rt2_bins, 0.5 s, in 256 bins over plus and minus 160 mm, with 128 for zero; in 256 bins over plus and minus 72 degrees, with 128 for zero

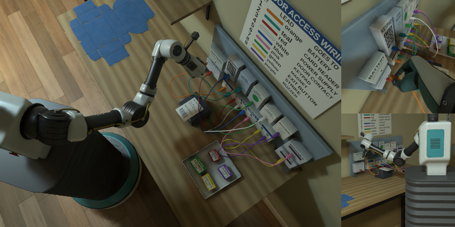R 527 -575 184, 59 -15 -80, -54 -80 -25, 0, tips 18 36 124, 17 58 126, 7 45 63, -10 43 56, -22 42 51. Base. Camera -108 -664 1216, 33 15 -93, 29 -95 -5

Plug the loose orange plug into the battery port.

0 140 113 117 129 127 119 255 127 122 132 127 133 131 128 128 128 128 128 128 128 128 128 128 128 128
